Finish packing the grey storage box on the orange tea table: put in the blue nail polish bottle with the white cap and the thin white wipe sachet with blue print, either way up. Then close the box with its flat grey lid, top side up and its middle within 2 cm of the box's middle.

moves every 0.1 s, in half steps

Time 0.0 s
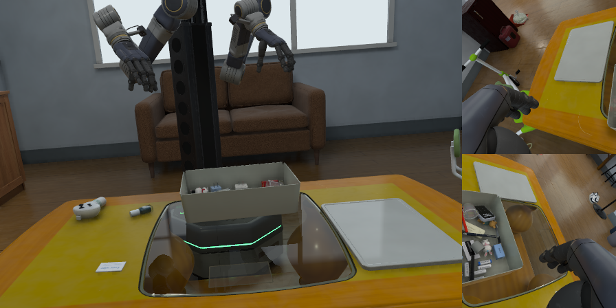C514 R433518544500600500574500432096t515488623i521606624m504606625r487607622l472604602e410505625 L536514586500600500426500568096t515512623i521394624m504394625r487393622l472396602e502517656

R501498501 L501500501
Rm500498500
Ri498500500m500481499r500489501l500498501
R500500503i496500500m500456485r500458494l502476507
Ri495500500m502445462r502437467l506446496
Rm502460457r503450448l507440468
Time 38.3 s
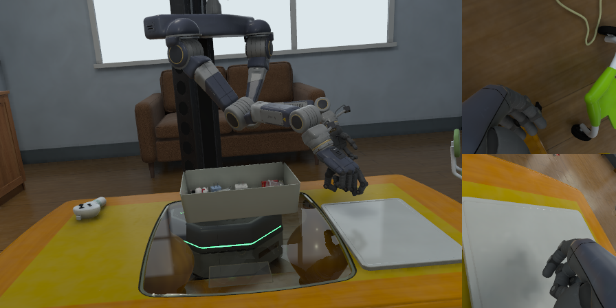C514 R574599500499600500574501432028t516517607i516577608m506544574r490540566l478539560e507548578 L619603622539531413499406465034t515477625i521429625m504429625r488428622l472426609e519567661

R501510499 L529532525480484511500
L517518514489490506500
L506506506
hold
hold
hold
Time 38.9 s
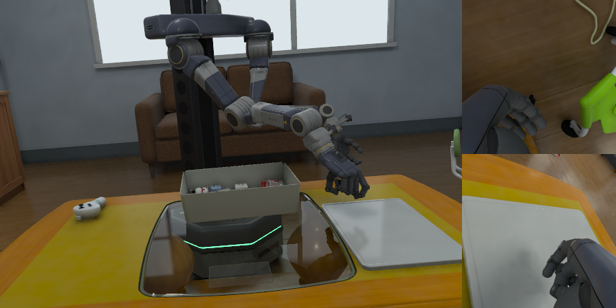C514 R575600500500600500573500432028t516517607i516577608m506544574r490540566l478539560e507548578 L623608625545525414506403475034t515477625i521429625m504429625r488428622l472426609e523567661

hold
R500498500
R499498499 L497498500
hold
L499498499
hold
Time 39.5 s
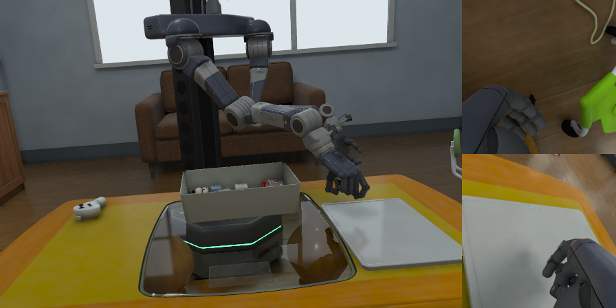C514 R574600500500600500573500432028t516517607i516577608m506544574r490540566l478539560e507548578 L623608625544525414506403475034t515477625i521429625m504429625r488428622l472426609e523567661

hold
hold
Rt515507503i500507502m500500506r500500502 L499498501
Rt538524501i501527508m498510532r500500516l500500504
Rt549545490i505550500m497553551r496526548l497508530
Rt538559475i509551489m498597528r493577546l487543544
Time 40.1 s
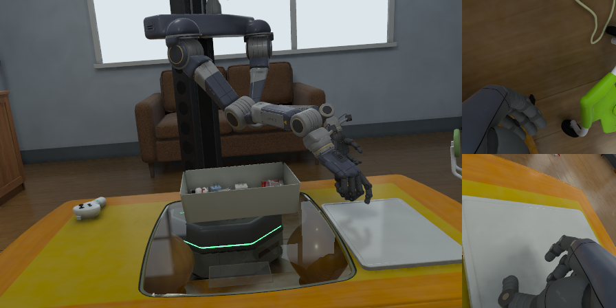C514 R574600500500600500573500432032t563549605i518617614m503574622r488550604l479541580e507548578 L623608625544525414506403475034t515477625i521429625m504429625r488428622l472426609e523567660

Rt508561467i508535483m500596493r493597515l478575523
Rt489544474i506516489r497573487l482569498
Rt484524485i503507493r499531483l495538485
Rt489509495m501505495r500510491l500514489
R499502501t494503499r500506493l502506494
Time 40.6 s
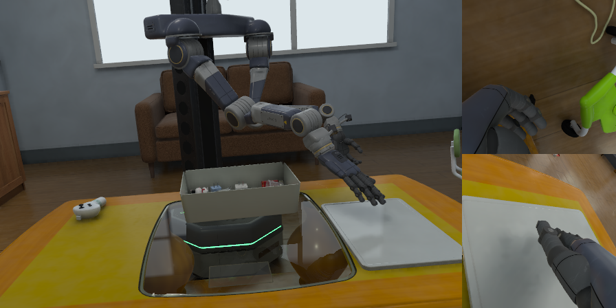C514 R575600500500600500573500432029t558603573i526641600m504653603r483641601l459620589e507548578 L623608625544525414506403475034t515477625i521429625m504429625r488428622l472426609e523567660

R499518501i500499500m500501499l501505495
R500536503t499500501i500499500
R500544503i501503496l500501499
R499542501
R499534501
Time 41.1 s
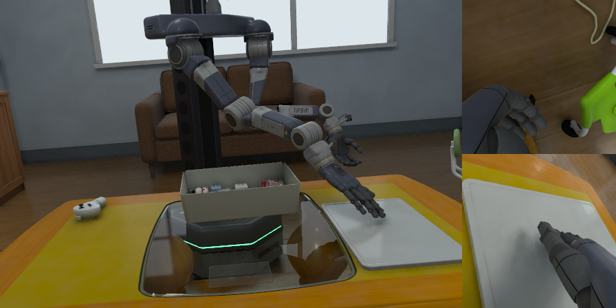C514 R575611500500600500573500432028t556604574i526640601m504653602r483645597l460623585e506548576 L623608625544525414506403475034t515477625i521429625m504429625r488428622l472426609e523567660

R499524501
R499518501
R499518501m500501499
R497516503i500503496
Ri500502497m500499501
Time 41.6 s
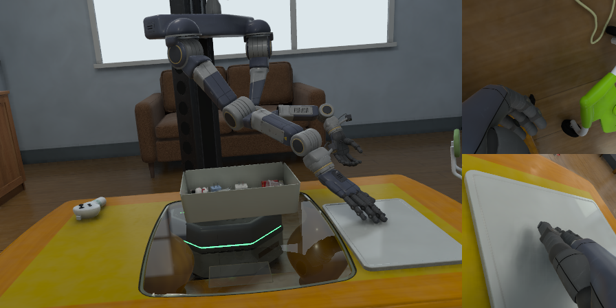C514 R575614500502600498573498432031t556604574i527643598m504657598r483645597l460623585e505548575 L623608625544525414506403475034t515477625i521429625m504429625r488428622l472426609e523567660

Ri500501497
Ri500501497m500498502
Ri500501497m500497503r500499501
R497506514i500501497m500495505
R499506524i500501496
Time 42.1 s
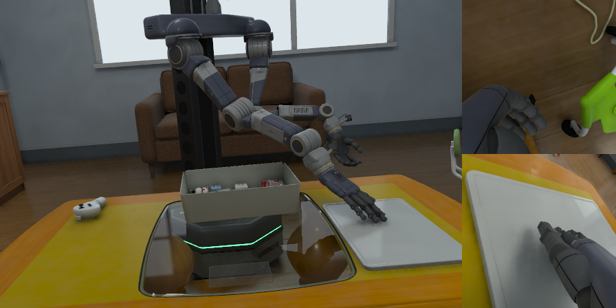C514 R575614501502600498573498432031t556604574i526643598m504656598r483645597l460623585e505549576 L623608625544525414506403475034t515477625i521429625m504429625r488428622l472426609e523567660

R502508538503498506500i501501496r500499502
R505506552
R505506566i501500500m502495506r500499501
R508506578i500501501
R509508588i500500502
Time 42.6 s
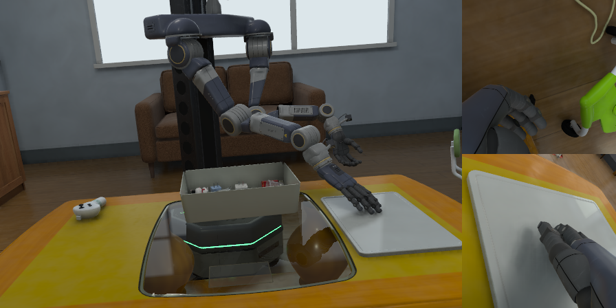C514 R578614516501600498573498432032t556604574i527645595m503656598r482645597l460623585e503556587 L623608625544525414506403475034t515477625i521429625m504429625r488428622l472426609e523567660

R511508592i500499502m503494507e486522557
R511508595m503493508
R511506595r501499502
R511508595m503493509
R511508595m504492509
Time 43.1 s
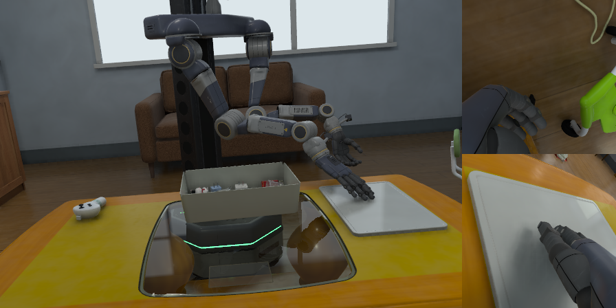C514 R582614541501600498573497432031t556604574i527644596m503656599r482645598l460623585e497562601 L623608625544525414506403475034t515477625i521429625m504429625r488428622l472426609e523567660

R509508596m504491510r501500500
R509508596m504489512r501499501
R511510595
R509510593r500500499
R508510589m504489512
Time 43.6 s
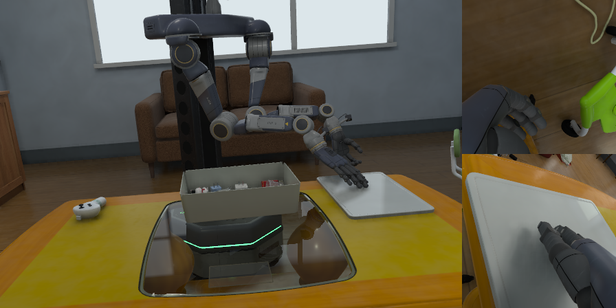C514 R585614565502600497573497432030t556604574i527644596m504655600r483644598l460623585e491565609 L623608625544525414506403475034t515477625i521429625m504429625r488428622l472426609e523567660

R506510582
R505510569
R503510557m503490511
R502510544m503490510
R500508531
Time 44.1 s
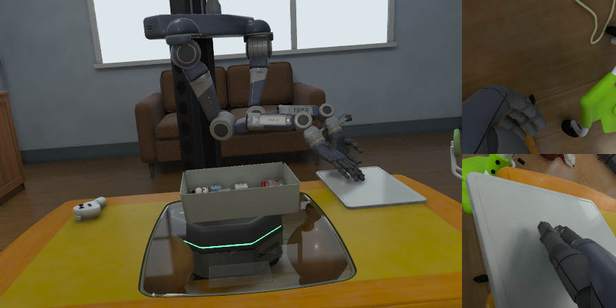C514 R588614580502600497573497432030t556604574i527644597m504655601r483645597l460623585e490565613 L623608625544525414506403475034t515477625i521429625m504429625r488428622l472426609e523567660

R497492517
R494474509m503488511
R496450504m502490509
R499430501m500493506
R500434500m498505495e516492510
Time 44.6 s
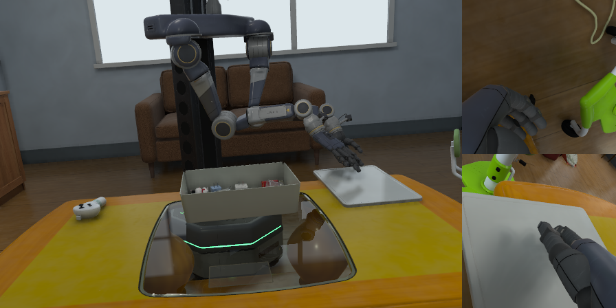C514 R587602582500600499574500433024t556604574i527644597m507642612r483645597l460623585e491564614 L623608625544525414506403475034t515477625i521429625m504429625r488428622l472426609e523567660

R499454501m497509492e513492510
R499476501m498509492
Rm499505495
hold
hold
R483484489500502500500m500501499
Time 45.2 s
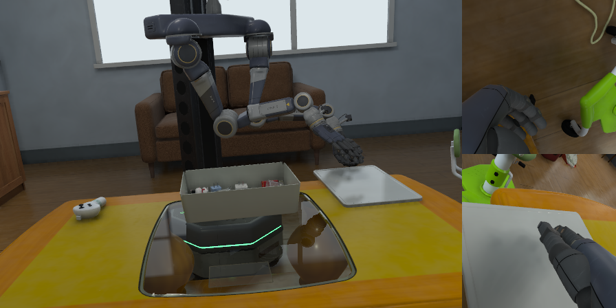C514 R587598582499600500574500433029t556604574i527644597m505653602r483645597l460623585e493563615 L623608625544525414506403475034t515477625i521429625m504429625r488428622l472426609e523567660

R466466475500506500500
R447448462500508497500
R433436451500510500500
R419428443500512500500
R409430436500514500500
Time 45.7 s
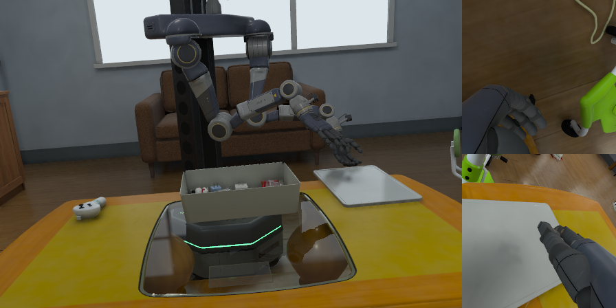C514 R572583570500600500568499427030t556604574i527644597m505654602r483645597l460623585e487566613 L623608625544525414506403475034t515477625i521429625m504429625r488428622l472426609e523567660

R400448430501514501500
R395466427500516503500
R390482426499516501500
R389494425500516500500
R388500426500518500500
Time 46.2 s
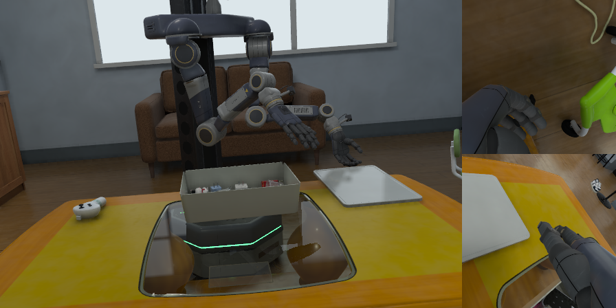C514 R543575550500600500556500417030t556604574i527644597m505654602r483645597l460623585e477569609 L623608625544525414506403475034t515477625i521429625m504429625r488428622l472426609e523567660

R386500427500518500500
R386498430500516500500
R385498435501518501500e486502500 L496500499
R381498439501518501500e492502500 L487500490496494499500
R378498444499518501500e494502497 L476502479491490497500
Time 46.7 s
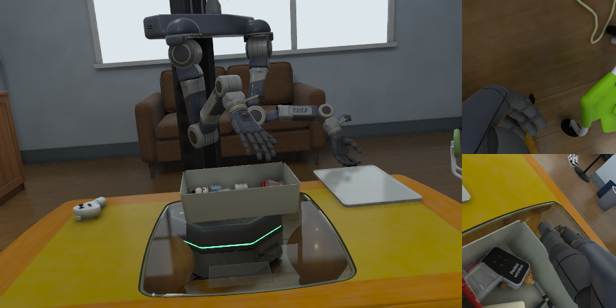C514 R511575531500600501542500409030t556604574i527644597m505654602r483645597l460623585e470570608 L622608624546523414506403477034t515477625i521429625m504429625r488428622l472426609e521566659

R377498449499518501500 L460504466489486494500
R377496452500518500500 L446506458486480494500e426458447
R374496454500518500500 L436508451483476494500e419448448
R374496460499518501500 L435510450483476494500e422444460
R372494464499518501500 L442510454484478493500e436452477
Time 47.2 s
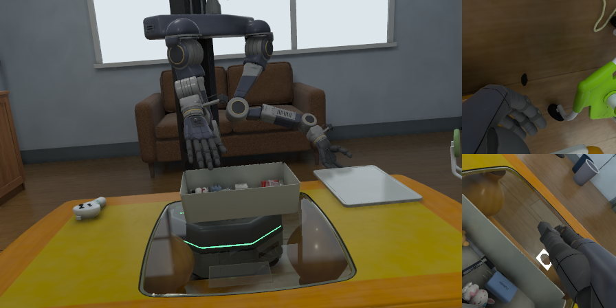C514 R476574518501600500525500403030t556604574i527644597m505654602r483645597l460623585e476570602 L608609612562509422503400492034t515477625i521429625m504429625r488428622l472426609e502555647

R371494466500516500500 L450508462487482493500e449464492
R371494466500518500500 L463504472490486496500e463478500
R372494470500518503500 L476502482493490499500e477488503
R384494476500516503500 L487502490
R401494478499514501500
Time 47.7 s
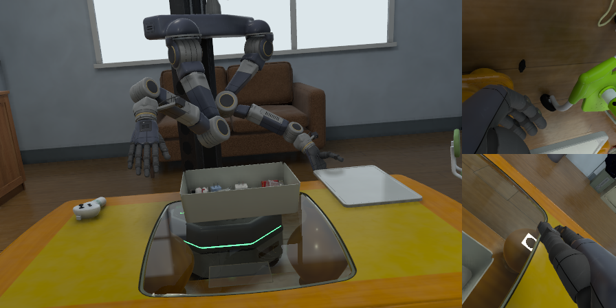C514 R441573509501600501509501400030t556604574i527644597m505654602r483645597l460623585e481563577 L599611606571500430501400500034t515477625i521429625m504429625r488428622l472426609e493549647

R426496484499510501500
R452496489499506501500
R476496496
hold
hold
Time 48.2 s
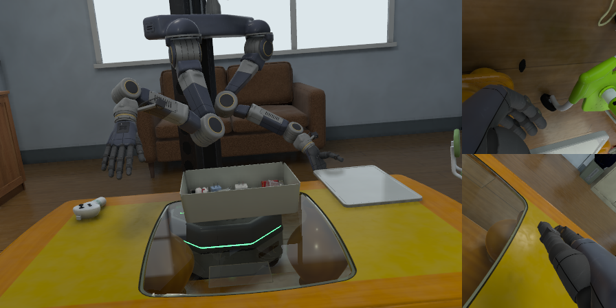C514 R429572506501600500504500400030t556604574i527644597m505654602r483645597l460623585e478559569 L599611605571501430501400500034t515477625i521429625m504429625r488428622l472426609e493549647

hold
hold
hold
L500500503
R503498503 L501500504
hold
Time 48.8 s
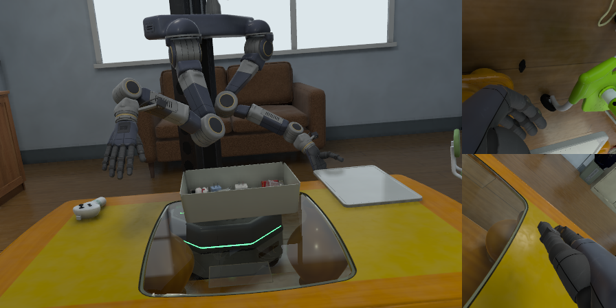C514 R429572506500600500504500400030t556604574i527644597m505654602r483645597l460623585e478560569 L599611606571501430501400500034t515477625i521429625m504429625r488428622l472426609e493549647

hold
hold
L508498483
L517498463
L521500453499498499500
L522500452
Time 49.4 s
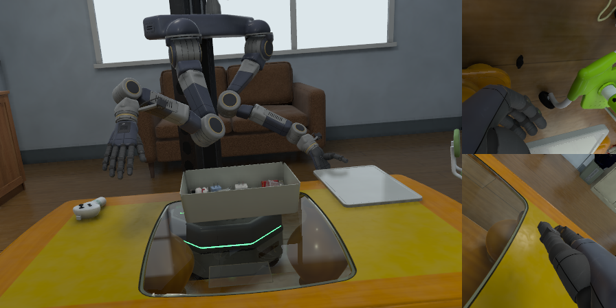C514 R429572506500600500504500400030t556604574i527644597m505654602r483645597l460623585e478560569 L602611599572500430500400500034t515477625i521429625m504429625r488428622l472426609e496549643

L521498459
L515498467
L508498483
hold
hold
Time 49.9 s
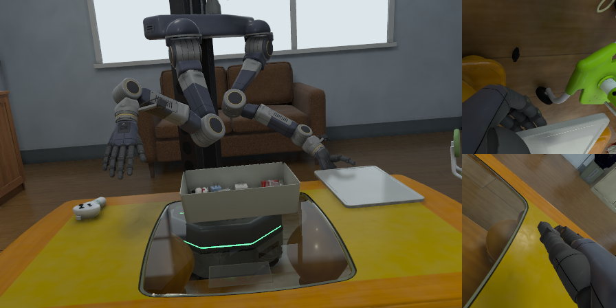C514 R429572506500600500504500400030t556604574i527644597m505654602r483645597l460623585e478560569 L606610592572500430500400500034t515477625i521429625m504429625r488428622l472426609e501547637

L499500501t500495500i500504500m500504500r500504500l500505500
Lm500505500r500505500
Lt500495500i500505500m500505500r500505500l500505500
Lt500495500i500505500m500505500r500505500l500505500
Lt500495500i500505500m500505500r500505500l500505500
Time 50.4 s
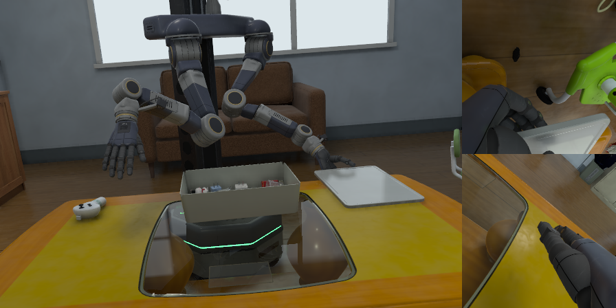C514 R429572506500600500504500400030t556604574i527644597m505654602r483645597l460623585e478560569 L606611591572500430500400500020t515471625i521435625m504436625r488435622l472433609e501547638

Lt500496500i500505500m500505500r500505500l500505500
Lt500495500i500505500m500505500r500505500l500505500
Lt500495500i500505500m500505500r500505500l500505500
Lt500495500i500505500m500505500r500505500l500505500
Lt500495500i500505500m500505500r500505500l501505500
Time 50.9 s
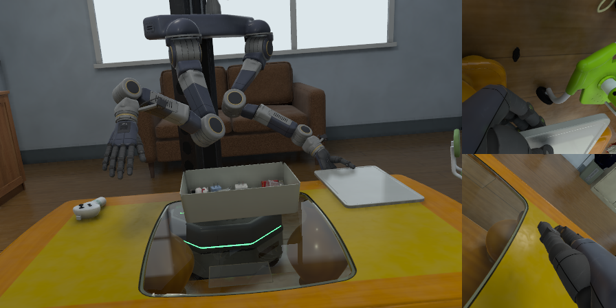C514 R429572506500600500504500400030t556604574i527644597m505654602r483645597l460623585e478560569 L606611592572500430500400500005t515463625i521443625m504444626r488443622l472441609e501547638

Lt500495500i500505500m500506500r500505500l501505500
Lt500495500i500505500m500505500r500506500l500505500
Lt500492497i500504498m500502498r500506500l500505500
Lt502477490i499511495m500506496r500504498
Lt505463479i499517491m501509494r501506497
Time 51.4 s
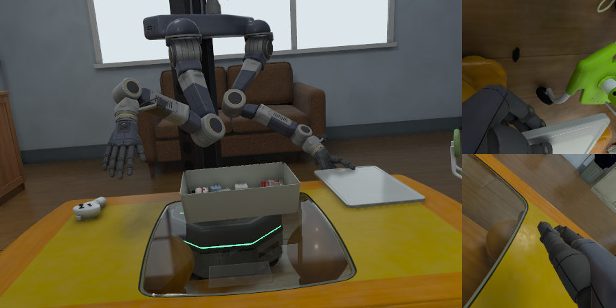C514 R429572506500600500504500400030t556604574i527644597m505654602r483645597l460623585e478560569 L606611591572500430500400500000t515460624i521447625m504447625r487447622l472448609e501547638

Lt506461476i498519490m501511494r501507497l501502499
L499498501500500500500i500520490l501503499
Lt506462478
L501500501m500511494
L501500501i497520490r502507497
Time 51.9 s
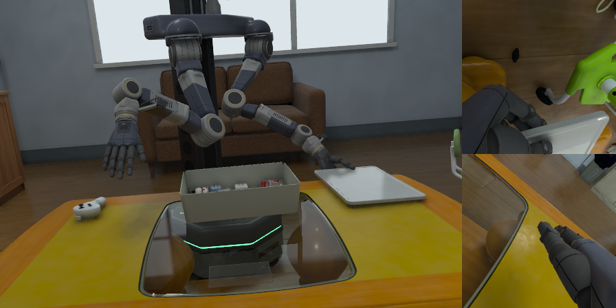C514 R429572506500600500504500400030t556604574i527644597m505654602r483645597l460623585e478560569 L606611591572500430499400499000t516459624i522447625m505448625r487448622l472449609e501547638

hold
L499496501
L499488501496500499500
L499476501496500496500
L501462501493502493500
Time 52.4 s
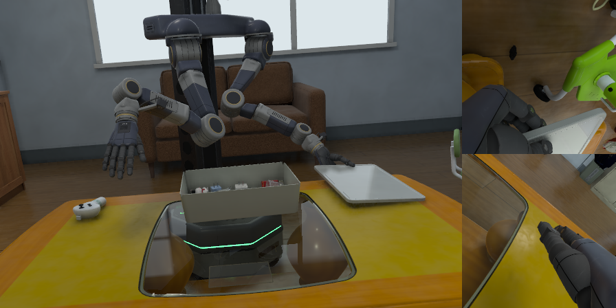C514 R429572506500600500504500400030t556604574i527644597m505654602r483645597l460623585e478560569 L606607591571497430497400501000t516459624i522447625m504447625r488449622l473450609e499547638

L500452500491502492500e483506523
L500448503490500490500e482506524
L500450500490500490500
L500460500491500492500
L500470500494500494500
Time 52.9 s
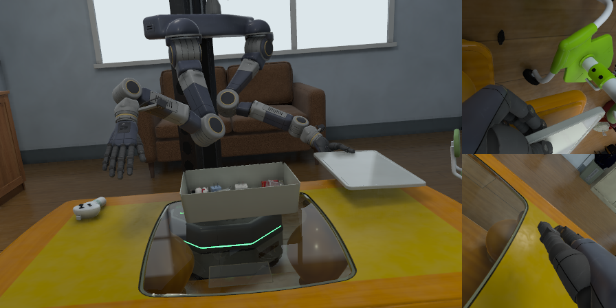C514 R429572506500600500504500400030t556604574i527644597m505654602r483645597l460623585e478560570 L606594591570486430489401508000t516460624i521448625m504448625r488449622l473450609e495547643

L500484503
L499494501496500499500
hold
hold
L506486491499504499500
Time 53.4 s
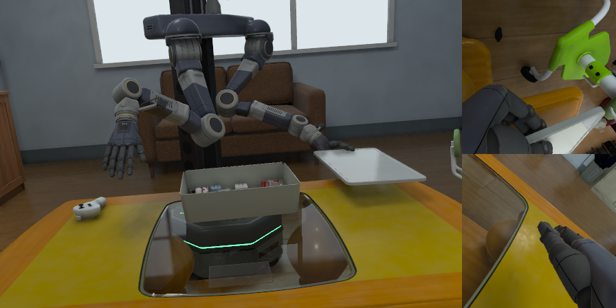C514 R429572506500600500504500400030t556604574i527644597m505654602r483645597l460623585e478560570 L606593591570485430488401509000t516460624i521448625m504448625r488449622l473450609e494548644

L510472482499510499500
L511458469497516500500
L512446456496520499500t504462477m501510495r501507496
L509436445497528497500
L504434436499534496500
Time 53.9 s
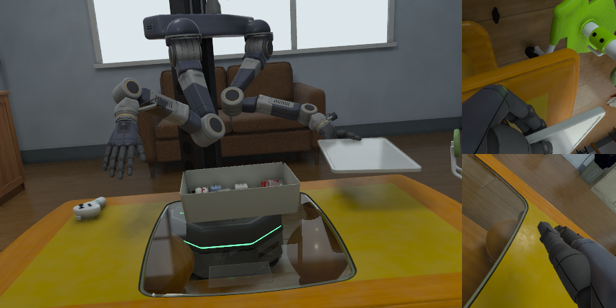C514 R429572506500600500504500400030t556604574i527644597m505654602r483645597l460623585e478560570 L608579578554483418488401513000t516460624i522448625m506447625r488449622l473450609e500545636

L492442436497536497500
L482454438497538497500
L475466442497538497500
L468474447496538499500
L461482451497538500500
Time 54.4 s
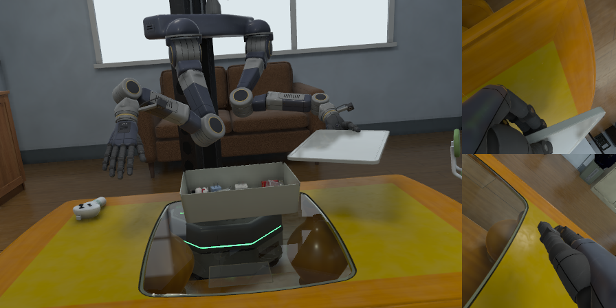C514 R429572506500600500504500400030t556604574i527644597m505654602r483645597l460623585e478560570 L600569561521481404492402518000t516460624i522448625m506447625r488449621l473450609e509546632

L456490454499538499500
L452498455499538499500
L447504457497538500500
L444510459499538501500
L442512459499538501500
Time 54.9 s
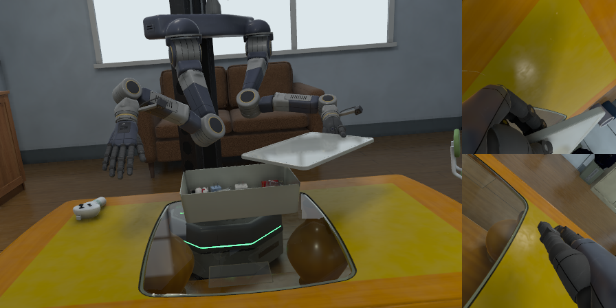C514 R429572506500600500504500400030t556604574i527644597m505654602r483645597l460623585e478560570 L584570548485481403498402520000t516460624i522448625m506447625r488449621l473450609e516547630

L440514461499538501500
L439514460500538500500
L439516460500536500500
L437516458499536501500
L437514458499538501500
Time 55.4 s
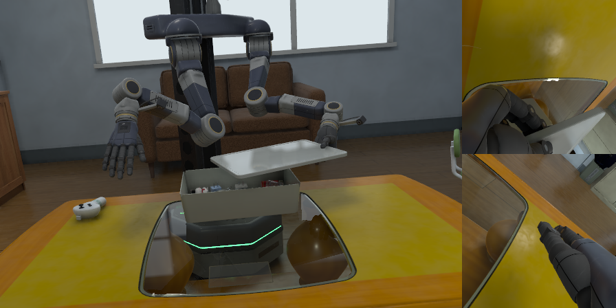C514 R429572506500600500504500400030t556604574i527644597m505654602r483645597l460623585e478560570 L565575536451480415505402520000t516460624i522448625m506447625r488449621l473450609e524546627

L439514460500536500500
L445514465500530500500
L453512471500526500500
L466506478500520500500
L477504486501512501500
